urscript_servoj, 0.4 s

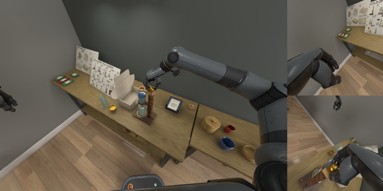R joints 65 62 -53 107 104 -65 -24, 557 -80 1112, -3 1 -100, 20 98 0, 23, tips 16 26 123, 25 67 124, 6 64 124, -13 42 58. L joints -32 76 38 115 57 -75 49, 442 594 1134, 1 0 -100, -77 -64 -1, 20, tips 17 -29 124, 25 -65 124, 6 -65 125, -13 -41 67. Torso joints 735. Base. Head -4 46. Camera 130 -5 1492, 70 -4 -72, -6 -100 0
servoj([1.1394, 1.0862, -0.9242, 1.8622, 1.8221, -1.1283, -0.4215]) # right
rq_move(193) # right
set_thumb([0.016, 0.026, 0.123]) # right
set_index([0.025, 0.067, 0.124]) # right
set_middle([0.006, 0.064, 0.124]) # right
set_ring([-0.013, 0.042, 0.058]) # right
servoj([-0.5510, 1.3333, 0.6629, 2.0112, 0.9946, -1.3103, 0.8594]) # left
rq_move(203) # left
set_thumb([0.017, -0.029, 0.124]) # left
set_index([0.025, -0.065, 0.124]) # left
set_middle([0.006, -0.065, 0.125]) # left
set_ring([-0.013, -0.041, 0.067]) # left
set_torso([0.735])
set_base([0.000, 0.000, 0.0000])
set_head([-0.0628, 0.8006])

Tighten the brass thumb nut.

servoj([1.1410, 1.1772, -1.0180, 2.0681, 1.4273, -0.9961, 0.2835]) # right
rq_move(234) # right
set_thumb([0.020, 0.050, 0.116]) # right
set_index([0.024, 0.055, 0.121]) # right
set_middle([0.006, 0.054, 0.120]) # right
set_ring([-0.013, 0.042, 0.057]) # right
servoj([-0.5489, 1.3367, 0.6583, 2.0078, 0.9946, -1.3079, 0.8606]) # left
rq_move(202) # left
set_thumb([0.017, -0.028, 0.124]) # left
set_index([0.025, -0.064, 0.124]) # left
set_middle([0.006, -0.066, 0.125]) # left
set_ring([-0.013, -0.041, 0.066]) # left
set_base([0.000, 0.000, 0.0006])
